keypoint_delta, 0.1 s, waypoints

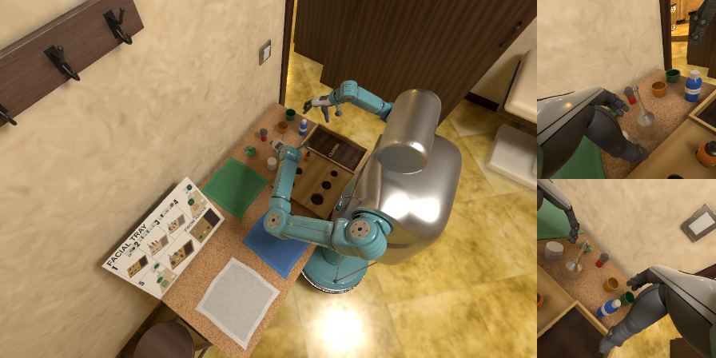R 242 1019 875, 0 100 0, -88 0 48, 96, tips 15 -12 123, 21 106 124, 4 106 125. L 87 1086 717, 25 93 26, 69 1 -72, 74, tips 15 -2 125, 21 -92 126, 4 -91 125. Base. Camera 1223, 1 89 46, 100 -1 0

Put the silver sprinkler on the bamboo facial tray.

R500500500 L462531513525484537501486525t500503500i500497500m500497500
